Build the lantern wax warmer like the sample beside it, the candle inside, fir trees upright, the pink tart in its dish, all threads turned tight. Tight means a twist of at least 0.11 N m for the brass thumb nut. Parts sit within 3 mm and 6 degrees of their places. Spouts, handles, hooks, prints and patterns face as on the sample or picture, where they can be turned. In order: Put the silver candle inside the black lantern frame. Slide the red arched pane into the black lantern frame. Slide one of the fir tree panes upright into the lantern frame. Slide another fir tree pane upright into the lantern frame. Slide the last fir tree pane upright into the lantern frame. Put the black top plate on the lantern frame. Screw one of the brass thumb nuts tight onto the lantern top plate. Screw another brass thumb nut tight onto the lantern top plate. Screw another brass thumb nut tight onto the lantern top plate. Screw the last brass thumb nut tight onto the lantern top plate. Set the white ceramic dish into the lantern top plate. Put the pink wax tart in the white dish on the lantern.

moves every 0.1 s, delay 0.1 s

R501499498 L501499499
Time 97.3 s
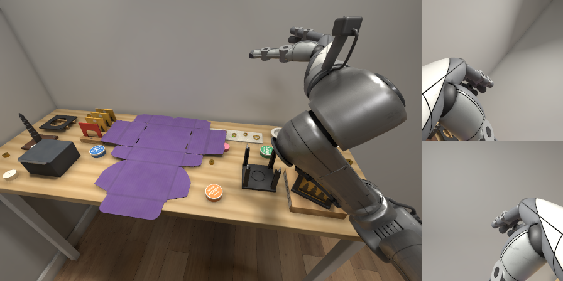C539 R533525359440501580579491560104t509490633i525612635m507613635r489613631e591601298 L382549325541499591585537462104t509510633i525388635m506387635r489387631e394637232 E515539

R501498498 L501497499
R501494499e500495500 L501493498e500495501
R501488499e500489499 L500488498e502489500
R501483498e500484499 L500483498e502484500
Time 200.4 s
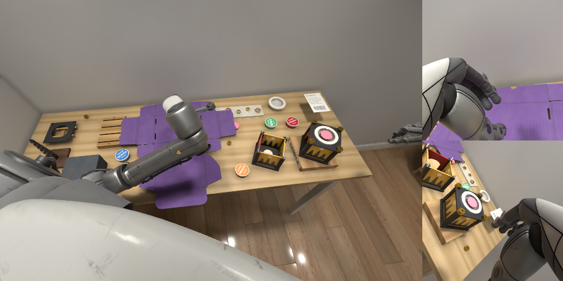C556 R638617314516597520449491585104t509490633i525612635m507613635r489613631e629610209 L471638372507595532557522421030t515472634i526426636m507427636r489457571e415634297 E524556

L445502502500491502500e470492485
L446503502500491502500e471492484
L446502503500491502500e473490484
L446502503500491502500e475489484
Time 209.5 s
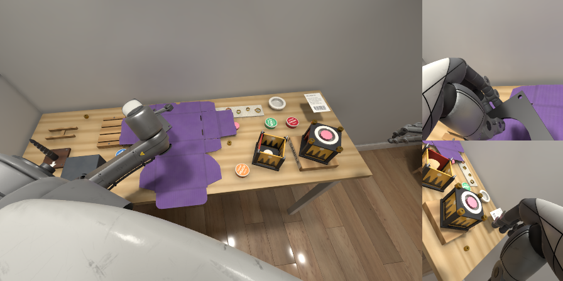C556 R638617314516597520449491585104t509490633i525612635m507613635r489613631e629610209 L439644374498594533567526430014t516466634i526436635m506436635r489454560e393629282 E524556

L554495496500510498500t501471488e528511518
L554495496499509497500t501471488e530509519
L554495496499509498500t501471488e532508519
L554495497500509498500t501471488e532507519
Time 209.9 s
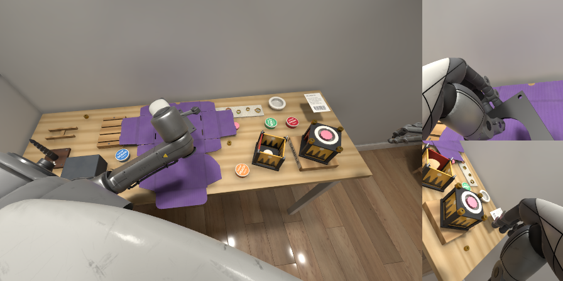C556 R638617314516597520449491585104t509490633i525612635m507613635r489613631e629610209 L464642372504595532557524421014t516466634i526436635m506436635r489454560e406633290 E524556

L554495497500509498500t501471488e533507518
L554495497500510498500t501471488e534505517
L554495497499510498500t501471488e534503517
L553495496499510498500t501471488e534502516
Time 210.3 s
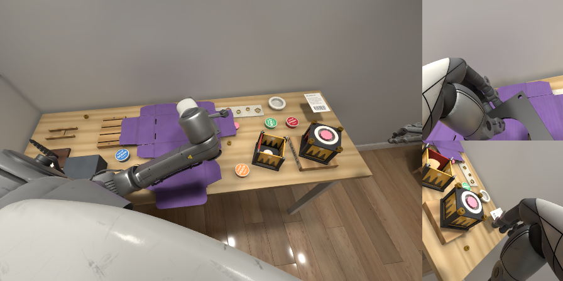C556 R638617314516597520449491585104t509490633i525612635m507613635r489613631e629610209 L488641371510594531546524414014t516466634i526436635m506436635r489454560e421636297 E524556

L553496495499510498500t501471488e534501515
L553496494499511499500t501471488m500513494e534499514
L553497492498513500500t501471488e533497514
L553498490497514501500t501471488m499513494e532496514
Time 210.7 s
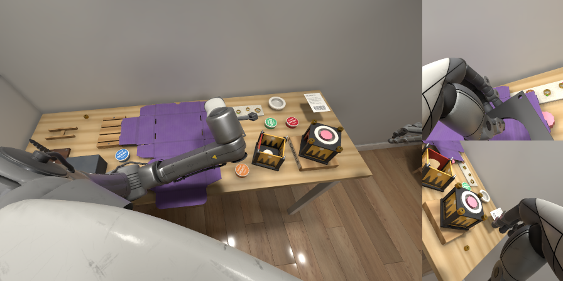C556 R638617314516597520449491585104t509490633i525612635m507613635r489613631e629610209 L512639368516595528531522408014t516466634i526436635m507436635r489454560e436636304 E524556

L551500488497515503500t501471488e530494513
L546502486496517505500t501471488e526493512
L540503484495518505500t501471488e522493511
L533504483494518506500t501471488e519494510
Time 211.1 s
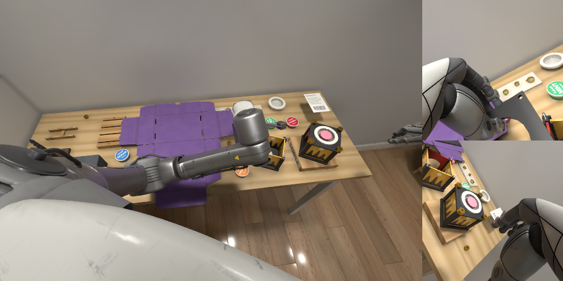C556 R638617314516597520449491585104t509490633i525612635m507613635r489613631e629610209 L534640362515597519507518402014t516466634i526436635m507436635r489454560e449634309 E524556

L527506482494517508500t501471488e516494509
L524506482495516508500t501471488e515493509
L523505482495516507500t501471488
L518504486495513506500t501471488
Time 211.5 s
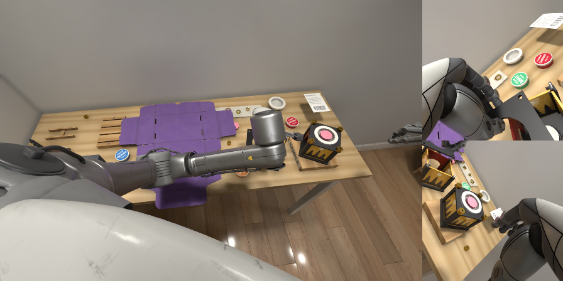C556 R638617314516597520449491585104t509490633i525612635m507613635r489613631e629610209 L547643354506599509481510402014t516466634i526436635m507436635r489454560e457631313 E524556

L512503490496509504500t501471488
L506501495498505502500t500471488
Lt500471488
Lt500471488
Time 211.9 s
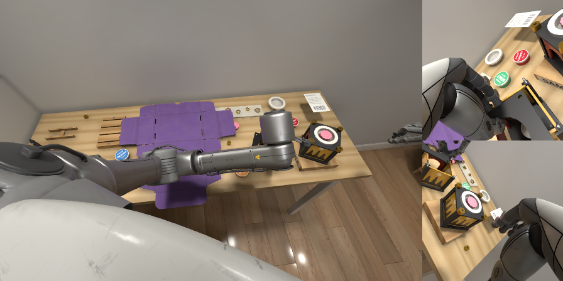C556 R638617314516597520449491585104t509490633i525612635m507613635r489613631e628610209 L552645350501600504469504405014t516466634i526436635m507436635r489454560e461629314 E524556

Lt500471488
Lt500471488
Lt500471488
L498499500t500471488
L497499500t500471488
Lt500471488
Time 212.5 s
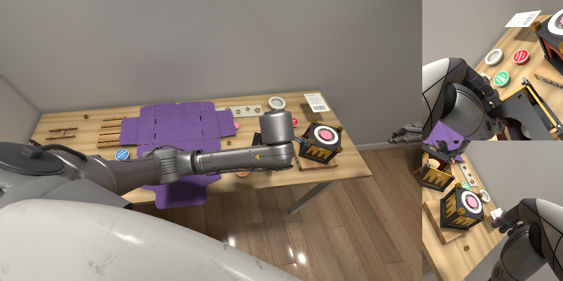C556 R638617314516597520449491585104t509490633i525612635m507613635r489613631e629610209 L551645350501600504469504405014t516466634i526436635m507436635r489454560e461629314 E524556

Lt500471488
Lt500471488
Lt500471488
L502500502t500471488
L507502508500500499500t500471488
L510503512t500471488
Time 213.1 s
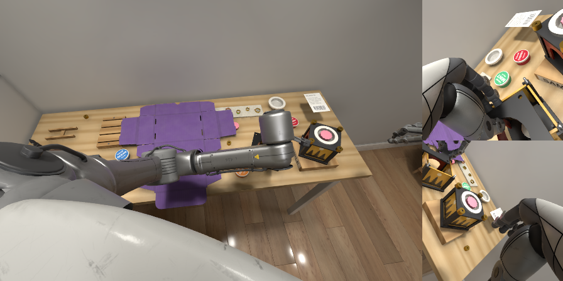C556 R638617314516597520449491585104t509490633i525612635m507613635r489613631e629610209 L552645351501600504469504405014t516466634i526436635m507436635r489454560e462629315 E524556

L511503513500500498500t500471488e507492511
L511504513t500471488e504488517
L510505513t500471488e504488516
L508505509500500499500t500471488e504492508
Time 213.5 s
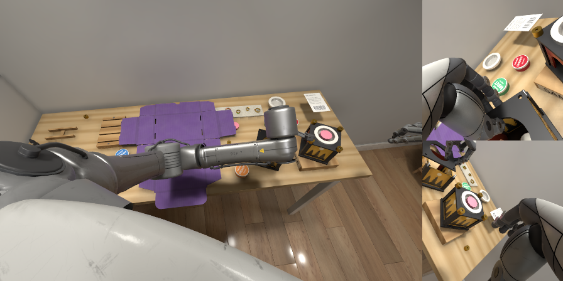C556 R638617314516597520449491585104t509490633i525612635m507613635r489613631e629609209 L557647356503600504469505405014t516466634i526436635m507436635r489454560e464626319 E524556

L503505503t500471488e502498502
L499505500t500471488e500501499
L498505499500500499500t500471488e499501499
L499505499t500471488
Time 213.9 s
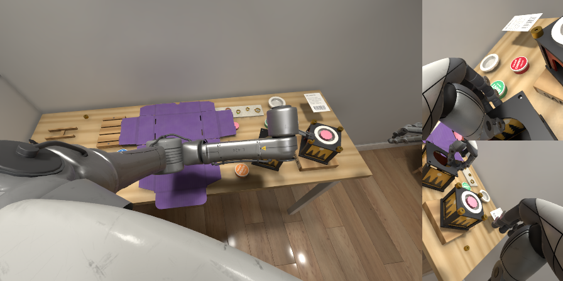C556 R638617314516597520449491585104t509490633i525612635m507613635r489613631e628610209 L559650359503600504469505405014t516466634i526436635m507436635r489454560e465624320 E524556

L499506500t500471488
L499505500t500471488
Lt500471488
Lt500471488
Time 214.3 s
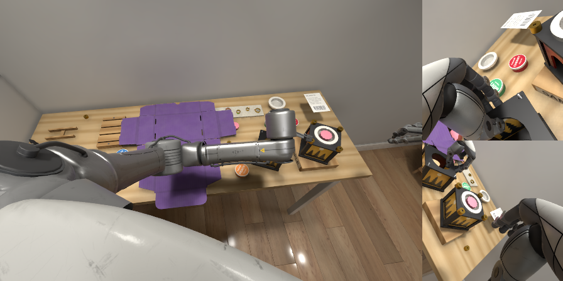C556 R638617314516597520449491585104t509490633i525612635m507613635r489613631e629610209 L560653359504600504469505405014t516466634i526436635m507436635r489454560e464625320 E524556

Lt500471488
Lt500471488m500512494
Lt499485495i498507497m500506497
Lt500499500i500501500m499500500
Lt500501500i500499500m499500500
Lm500499500
Lt500500499i500499500m500499500
Li500499500m500499500
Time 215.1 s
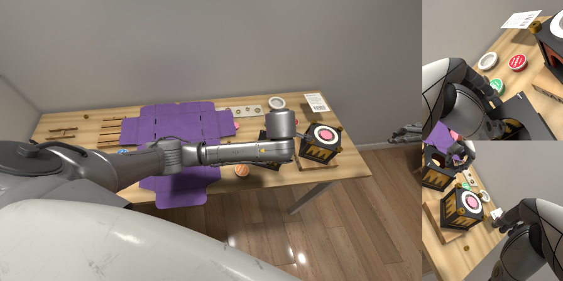C556 R638617314516597520449491585104t509490633i525612635m507613635r489613631e629610209 L560653359504600504469505405018t515469634i526434635m507434635r489454560e464625320 E524556

Lt499504500i500494500m500495500r500500501
Lt499505500i500494500m500494500r500502505
Lt499504500r500501506
Lt500500501r500501506
Lt500498500r500501506
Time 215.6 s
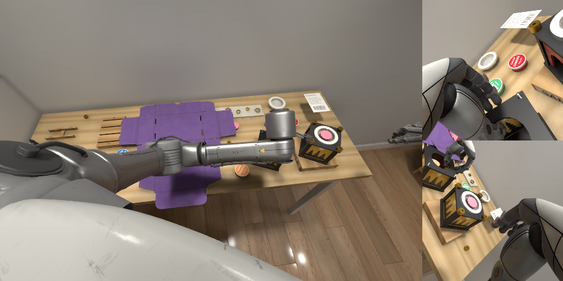C556 R638617314516597520449491585104t509490633i525612635m507613635r489613631e629610209 L560653359504600504469505405028t515473634i526429635m507429635r489455564e464625320 E524556

Lr500501505
hold
hold
hold
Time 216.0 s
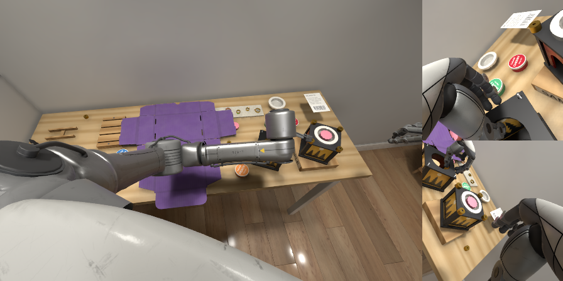C556 R638617314516597520449491585104t509490633i525612635m507613635r489613631e629610209 L560653359504600504469505405027t515471634i526428636m507428635r489456571e464625320 E524556

Ri499500500m500493500r500498500
Ri496500500m499472494r499479500
Ri493500500m499446474r499445485
Ri493500499m500444451r500437458
Rm501465457r501455444
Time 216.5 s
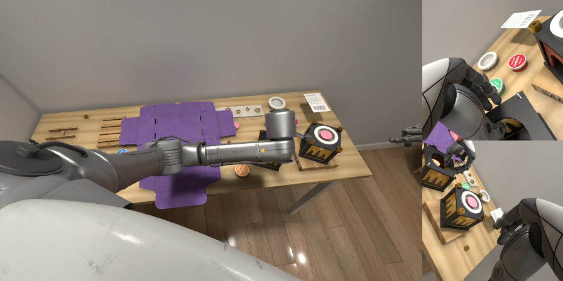C556 R638617314516597520449491585085t509490633i520612635m506570621r487573625e629610209 L560653359504600504469505405027t515471634i526428636m507428635r489456571e464625320 E524556

Rm501488476r502483456
Rm501497492
Rm500499494
R499500501t501504501i500501500r500500498 L499498499
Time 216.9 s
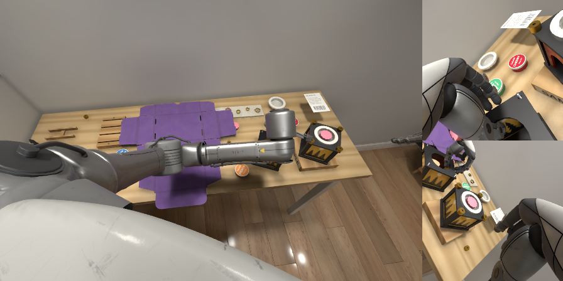C556 R638617314516597520449491585071t509490633i517608636m507547585r489543573e629610209 L560653359504600504469505405027t515471634i526428636m507428635r489456571e464625320 E524556

R498507507501501500500t501507501i499498500 L499488499
R498515515501503500500t502510501i500494500 L497475500
R499523523501504501500t502510500i500491500 L490466504503500498500
R498530529501504501500t502510500i500490500 L480464508506501495500
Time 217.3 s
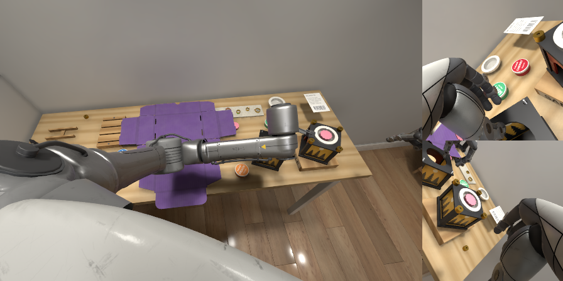C556 R638622319516597520451490587060t510499634i516603636m506547581r489543572e627611211 L559646359505600505469506405027t515471634i526428636m507428635r489456571e465624321 E524556

R497533533502505501500t502509497i500490496 L468473512509502493500e462500509
R497534533501506502500t502510494i500490493 L458483517512503491500e447501505
R497534532500506502500t503510491i500491491 L453489519512504492500e441501500
R498535532499505502500t503510490i500491491 L453490520510504495500e443497499
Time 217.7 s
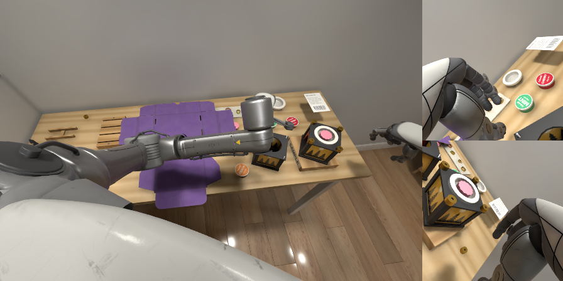C556 R638639335514597519459488591038t513513629i517588629m506547581r489543572e620619224 L543635367518596521467526409027t515471634i526428636m507428635r489456571e443624324 E524556

R499536532497505504500t502510493i500491494 L453492521507504498500e447492501
R500536531495505505500t502509497i501490497 L454493522505503500500e450487502
R499535531492505506500i501491499 L454494522504503503500e454483503
R499532529491505506500t501504500i501495500 L454494522503503504500e456480503
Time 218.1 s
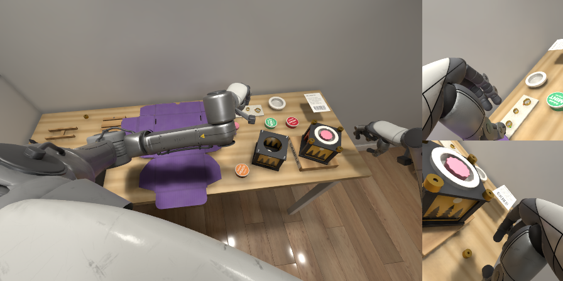C556 R638654347508599512466492594023t515523622i517577623m506547581r489543572e616619235 L526632376520594528463533413027t515471634i526428636m507428635r489456571e425621324 E524556

R499526523492504505500t500503500i500497500 L454495522502503504500e457478502
R499518515494502504500t501503500 L454496521501503505500e459476501
R500508507497501502500t499499499i500495499m500500499r500500499 L455497520501503505500e462475501
Rt500505498i502490497m500500497r500500497 L459498519500503504500e467476500
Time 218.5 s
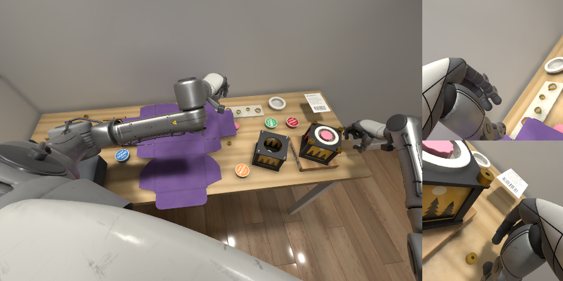C556 R638665355500600500470500595017t516527622i517573623m506547581r489543572e614615251 L506630386514594530456533416027t515471634i526428636m507428635r489456571e406611324 E524556

Rt500501500i500499500m500501500r500501500 L467499516500502504500e475479500
Rt500507499i500497499m500501499r500500499 L476499511500501503500
Rt500500501i499506502m500501502r500500502 L488499505
Rt500499501m500500501 L497499501
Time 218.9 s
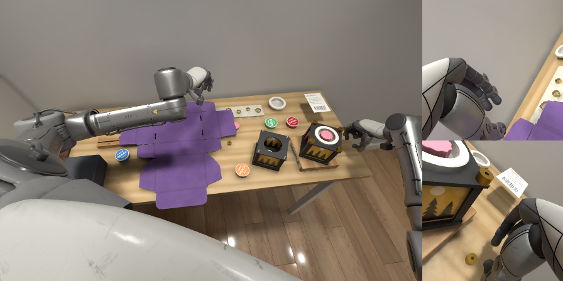C556 R638664355500600500471500596011t516531621i518569622m507547579r489544570e614615252 L493630393511595529452531418027t515471634i526428636m507428635r489456571e394602324 E524556

Rr500500501
hold
hold
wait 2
L501499498
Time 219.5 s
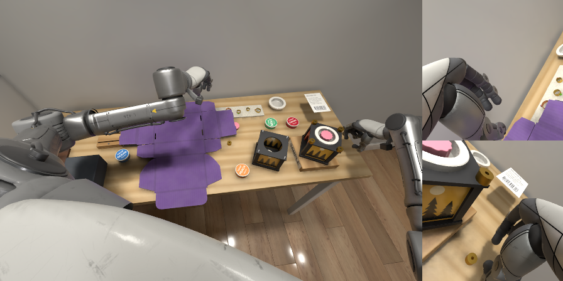C556 R638664355500600500471500596015t516529622i518573624m507547580r489543571e614615252 L493630393511595529452531418027t515471634i526428636m507428635r489456571e393602324 E524556

hold
hold
hold
R495508498
R491517496
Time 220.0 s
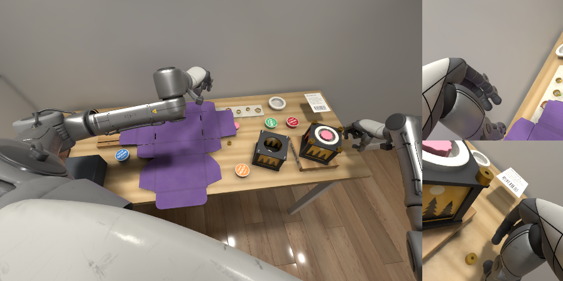C556 R638665356500600500471500596015t516529622i518573624m507547580r489543571e613615252 L493630393511595529452531418027t515471634i526428636m507428635r489456571e394602324 E524556

R492521496
R496521498
R498518499
R499513499
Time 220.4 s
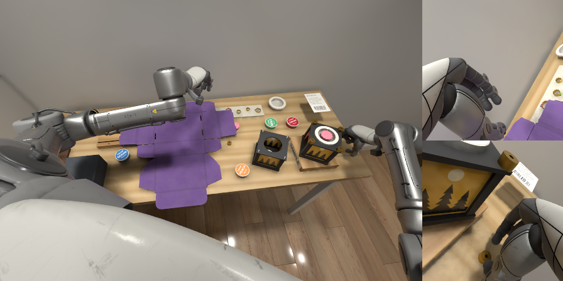C556 R635674355500600500470500596015t516529622i518573624m507547580r489543571e610618252 L493630393511595529452531418027t515471634i526428636m507428635r489456571e394602324 E524556

R500506498
hold
hold
R500499499
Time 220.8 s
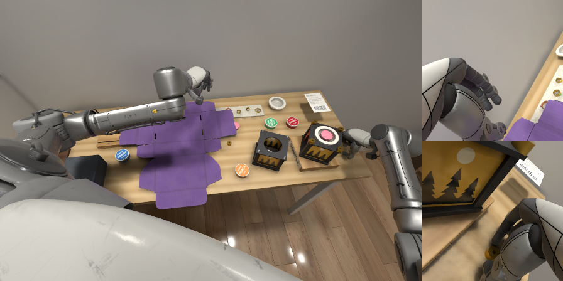C556 R635677355500600500471500596015t516529622i518573624m507547580r489543571e610618252 L493630393511595529452531418027t515471634i526428636m507428635r489456571e394602324 E524556

Rt500502500i500498500
Rt501505500i500495500
hold
Rt501505500i501495500
Rt501505500i501495500
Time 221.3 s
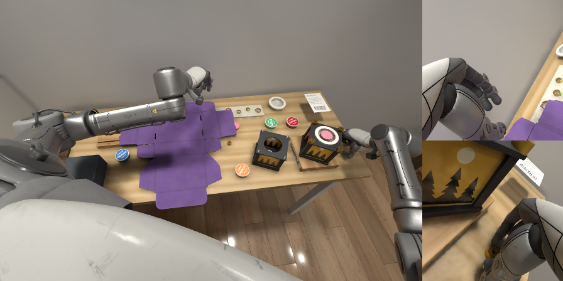C556 R635677355500600500471500596010t517532622i518570624m507547580r489543571e610618252 L493630393511595529452531418027t515471634i526428636m507428635r489456571e394602324 E524556

Rt501505500i501495500
Rt500502500i500497500
Rt500503499i500497498r500500499
Rt501506497i501493496m500500497r500500497
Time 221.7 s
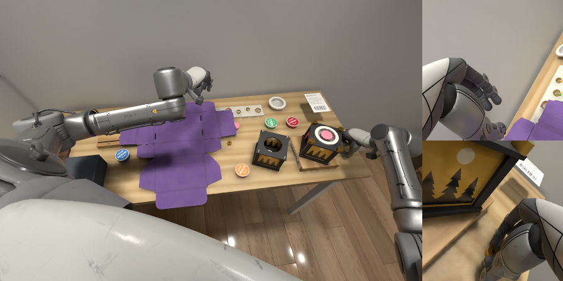C556 R635677355500600500471500596005t517536623i519567625m507547580r489543571e610618252 L493630393511595529452531418027t515471634i526428636m507428635r489456571e394602324 E524556

Rt501509496i502491495
Rt500509497m500500496r500500497
Rt500508498i501492497m500500497r500500497
Rt501508498m500500497r500500497
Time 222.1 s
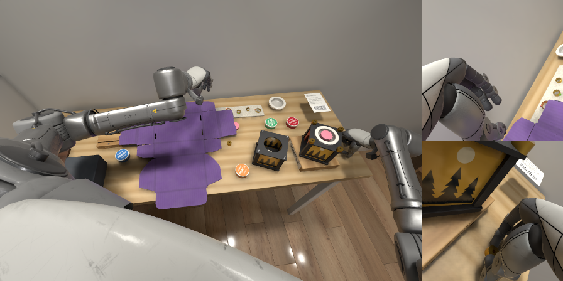C556 R635677355500600500471500596004t517537622i519565623m507547577r489543568e610618252 L493630393511595529452531418027t515471634i526428636m507428635r489456571e394602324 E524556

Rt501508498m500500497r500500497
hold
R500497499t500508498m500500497r500501497
R499486499
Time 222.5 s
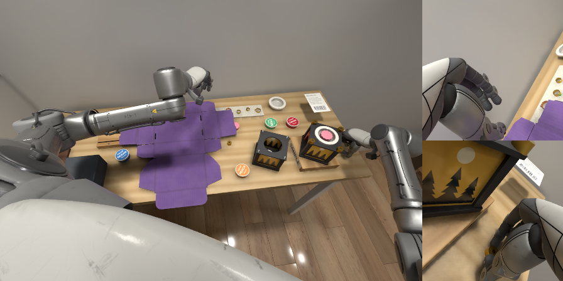C556 R635677355500600500471500596004t517537622i519566623m507547573r489543565e610618252 L493630393511595529452531418027t515471634i526428636m507428635r489456571e394602324 E524556

R499473499500499499500t500508497m500500497r500501497
R499465498501493498500
R498461499503487498500t500508497m500501497r500501498
R498461499503484497500
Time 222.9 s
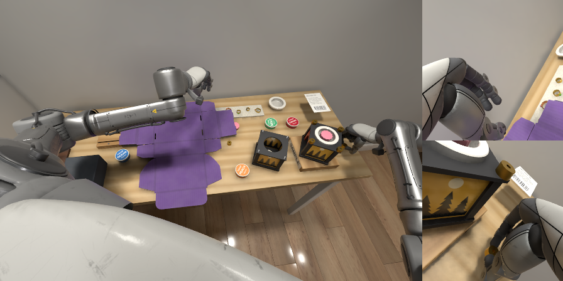C556 R635667354502600501466500594004t517537622i518566623m507547570r489545562e613616250 L493630393511595529452531418027t515471634i526428636m507428635r489456571e394602324 E524556

R498464499503482497500
R498465499503481497500t500508498m500501499r500501499
R497467498503482497500t500508498
R493470498503482497500t500508498
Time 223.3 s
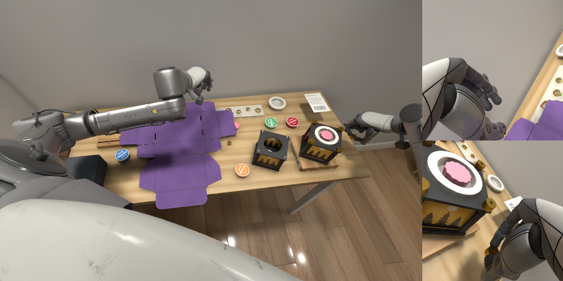C556 R634650355507599508440498580004t517537622i518566623m507549568r489546560e620609251 L493630393511595529452531418027t515471634i526428636m507428635r489456571e393602324 E524556

R490473498503481497500t500508497
R486476499502481498500t500508497
R483480499501481498500t500508497
R480484499500481498500t500508498
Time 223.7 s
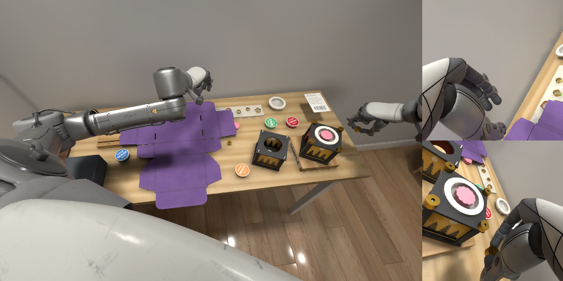C556 R629639355508599514420498560005t517537622i518566623m507549567r489546560e623603253 L493630393511595529452531418027t515471634i526428636m507428635r489456571e393602324 E524556

R477486499500481498500t500508498
R474489499500481498500t500508498
R472492499500482498500t500508497
R470495499500482498500t500508497
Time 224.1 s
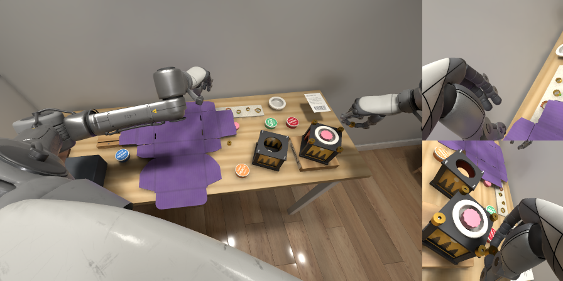C556 R620634355508598516408501538005t517537622i518566623m507549567r489546560e623601257 L493630393511595529452531418027t515471634i526428636m507428635r489456571e393602324 E524556

R468496500499482498500t500508497
R467498499499481498500t500508498
R467500499499481499500t500508498
R469501499498482499500t500508498
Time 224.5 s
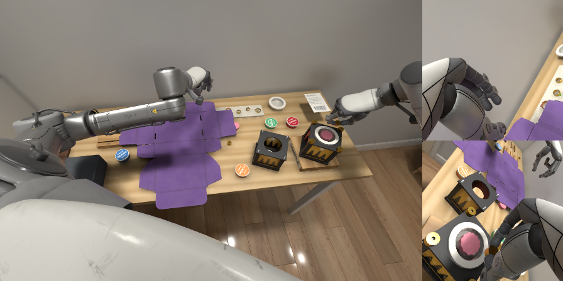C556 R606633355507598518401505511005t517537622i518566623m507549567r489546560e621599263 L493630393511595529452531418027t515471634i526428636m507428635r489456571e394602324 E524556

R469502499498482499500t500508497
R471503499498482499500t500508497
R472504500497482499500t500508497
R473505500497481499500t500508497e489486522
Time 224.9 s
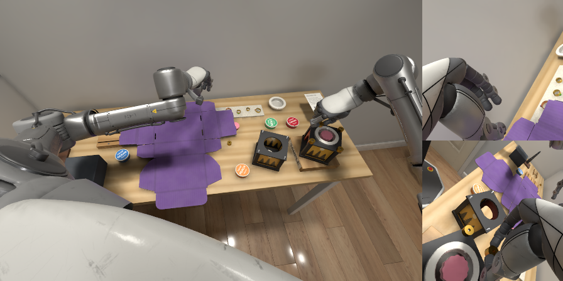C556 R593634355504599517402507483004t517537622i518566623m507549567r489546560e616598270 L493630393511595529452531418027t515471634i526428636m507428635r489456571e394602324 E524556

R475507499497481499500t500508497e489485523
R478508499496482499500t500508498e489483522
R479510499495483499500t500508498e486483524
R481512499495482499500t500508498e483481525
